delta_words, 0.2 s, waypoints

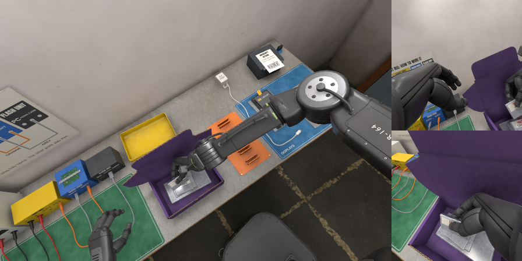R -142 685 125, -34 71 -62, -59 35 73, 3, tips 13 33 104, 17 48 106, 3 47 105, -11 45 102, -22 44 92. L -245 537 -1, 12 78 61, 46 50 -73, 27, tips 13 -20 105, 18 -59 106, 3 -59 105, -10 -60 102, -23 -62 92. Base. Camera 808, -10 91 40, 99 11 0

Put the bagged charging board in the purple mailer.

R down 13 close 3t501520491i499486494m500495498r500498499l500500500 L right 0 tipaway 0 close 1t500500500i500500500m500500501l500500500 B500500500
